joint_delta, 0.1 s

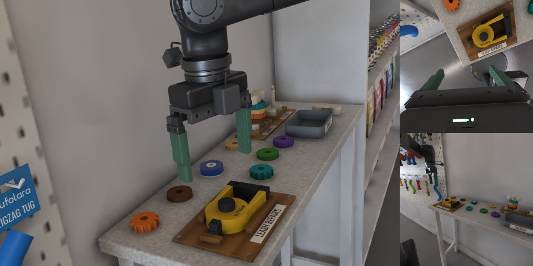R joints -52 20 80 0 80 52, 387 307 179, 0 0 -100, 0 -100 0, 110. Torso joints 353. Base. Camera -29 665 416, 74 -59 -34, -65 -75 -11

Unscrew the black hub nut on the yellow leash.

R499500500500500501500 B508463482
